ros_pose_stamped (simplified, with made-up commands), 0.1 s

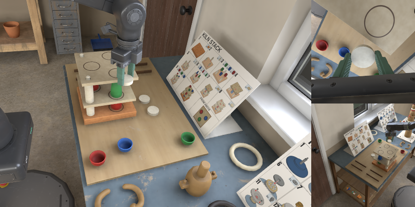R 514 37 240, 0 -1 -100, 68 73 -1, 49. Base. Camera 386 -615 724, 27 70 -66, 96 -25 13
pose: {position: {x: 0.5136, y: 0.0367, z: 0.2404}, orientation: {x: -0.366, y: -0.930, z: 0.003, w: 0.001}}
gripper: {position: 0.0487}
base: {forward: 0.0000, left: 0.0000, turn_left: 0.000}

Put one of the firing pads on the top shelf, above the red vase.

pose: {position: {x: 0.4793, y: 0.0768, z: 0.2539}, orientation: {x: -0.366, y: -0.930, z: 0.002, w: 0.003}}
gripper: {position: 0.0438}
